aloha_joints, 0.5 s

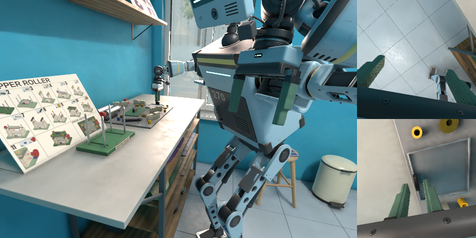R joints 117 120 -98 109 -92 80 -153, 221 -643 55, 1 0 -100, 62 79 0, 26. L joints 139 85 -77 132 103 -109 48, 350 394 267, 19 8 -98, 1 -100 -8, 110. Torso joints 383. Base. Camera 643 670 370, -39 -86 -32, -91 40 4
[2.428, 1.488, -1.342, 2.310, 1.793, -1.908, 0.841, 1.00, 2.042, 2.095, -1.713, 1.901, -1.614, 1.397, -2.665, 0.23, 0.383, 0.000, 0.000, 0.000]

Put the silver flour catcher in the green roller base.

[2.424, 1.489, -1.345, 2.312, 1.790, -1.905, 0.841, 1.00, 2.044, 2.081, -1.787, 1.886, -1.637, 1.329, -2.663, 0.23, 0.384, 0.000, 0.000, 0.000]
